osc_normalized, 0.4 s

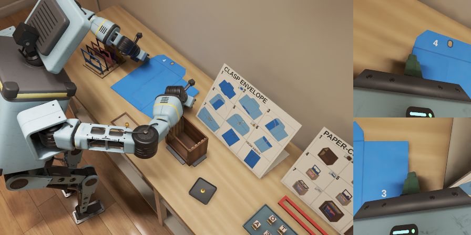R 682 -227 16, 50 21 -84, 43 -90 3, 0. L 659 151 18, 57 10 -82, 27 -96 7, 0. Base. Camera 116 -1036 1234, 31 50 -81, 85 -53 -1

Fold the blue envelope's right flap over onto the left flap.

[-0.005, 0.008, 0.018, 0.000, 0.000, 0.000, 1.00, 0.000, 0.000, 0.000, 0.000, 0.000, 0.000, 1.00, 0.000, 0.000, 0.000]
